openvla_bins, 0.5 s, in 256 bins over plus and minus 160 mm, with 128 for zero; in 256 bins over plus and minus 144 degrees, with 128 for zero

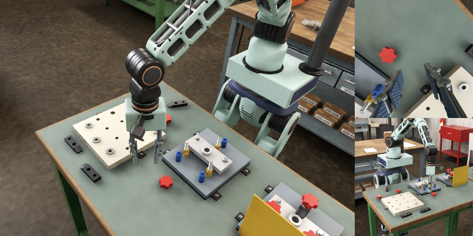R -87 106 778, -6 76 65, -99 5 -15, 44. Base. Camera 1543, 7 -76 -65

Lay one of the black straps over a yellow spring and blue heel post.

44 137 137 130 107 110 81 128 128 128
